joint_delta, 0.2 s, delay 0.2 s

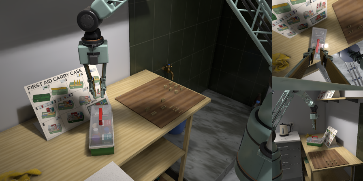R joints -40 36 92 0 52 -104, 662 522 280, 0 0 -100, -59 -81 0, 22. Torso joints 165. Camera -123 1015 847, 62 -58 -52, -69 -73 0

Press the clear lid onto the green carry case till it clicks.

done
